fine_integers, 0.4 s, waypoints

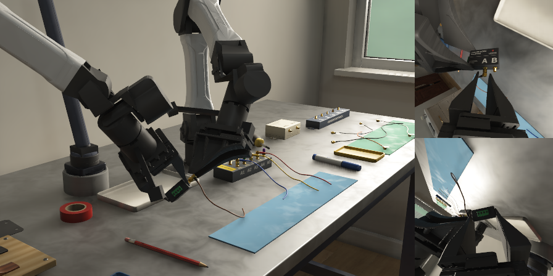R 277 13 69, -5 68 -73, -45 -67 -59, 45. L 271 72 90, 14 -58 -80, -25 76 -60, 22. Camera 920 -605 417, -65 71 -27, 74 67 0
27712,1264,6905,-23550,5303,2762,4465,27081,7219,9002,-4385,28938,-9709,2162

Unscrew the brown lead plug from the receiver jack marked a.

27706,1223,6875,-23548,5305,2766,3465,27340,6187,7745,-580,27239,-11718,1661
